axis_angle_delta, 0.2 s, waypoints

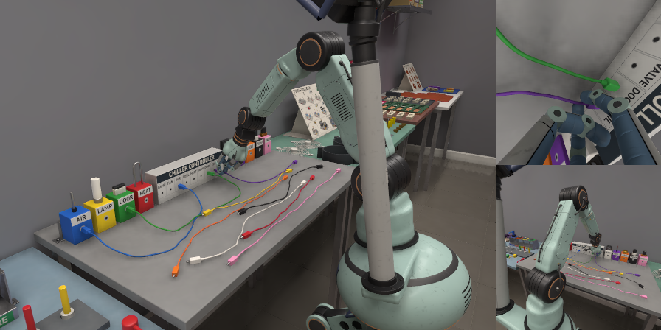R 545 -76 859, 47 0 -88, 88 0 47, 18, tips 0 28 103, 10 6 147, -10 5 147. Base. Camera -253 933 1354, 53 -77 -34, -82 -57 1

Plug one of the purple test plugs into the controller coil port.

rotation: 0.76 -0.24 0.61 0.1; gripper: 1.3; thumb: 0.0 0.0 -0.1; index: -0.4 -0.2 -0.1; middle: 0.4 -0.1 -0.1
base: 0.0 0.0 0.0
